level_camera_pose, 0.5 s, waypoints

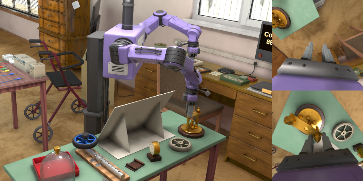R 345 750 1668, 0 100 -2, 4 -2 -100, 32. L 385 565 2016, 1 100 1, -5 -1 100, 32. Base. Camera 884, 2 35 94, 100 -6 0
R586688667500600498504498400032 L596641754501600501495499600032 B500500500

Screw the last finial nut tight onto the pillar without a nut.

R586688667500600499594499465032 L596641754501600501494499600032
